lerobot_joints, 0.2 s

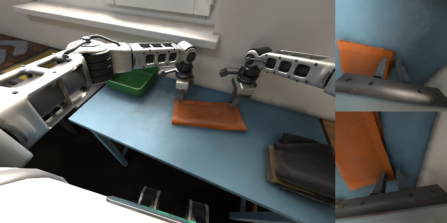R joints 86 20 -107 55 -81 75 -63, 568 -172 805, -4 -1 -100, 99 11 -4, 26. L joints 80 11 -95 58 87 -81 -36, 540 63 805, -3 0 -100, 99 11 -3, 26. Torso joints 366. Base. Head 14 52. Camera 113 19 1232, 60 15 -78, 25 -97 0
{"right_j1.pos": 86.3, "right_j2.pos": 20.2, "right_j3.pos": -107.3, "right_j4.pos": 54.5, "right_j5.pos": -81.0, "right_j6.pos": 74.8, "right_j7.pos": -63.2, "right_grip.pos": 24, "left_j1.pos": 80.4, "left_j2.pos": 11.0, "left_j3.pos": -94.8, "left_j4.pos": 57.8, "left_j5.pos": 87.0, "left_j6.pos": -80.5, "left_j7.pos": -36.3, "left_grip.pos": 23, "t1.pos": 365.7, "forward.pos": 0.0, "left.pos": 0.0, "turn_left.pos": 0.0, "pan.pos": 14.2, "tilt.pos": 51.5}

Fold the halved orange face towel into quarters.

{"right_j1.pos": 87.1, "right_j2.pos": 21.2, "right_j3.pos": -107.4, "right_j4.pos": 56.9, "right_j5.pos": -82.9, "right_j6.pos": 72.0, "right_j7.pos": -61.4, "right_grip.pos": 24, "left_j1.pos": 81.7, "left_j2.pos": 12.3, "left_j3.pos": -96.0, "left_j4.pos": 60.9, "left_j5.pos": 85.7, "left_j6.pos": -78.6, "left_j7.pos": -34.1, "left_grip.pos": 23, "t1.pos": 365.5, "forward.pos": 0.0, "left.pos": -0.1, "turn_left.pos": 0.0, "pan.pos": 14.1, "tilt.pos": 51.5}
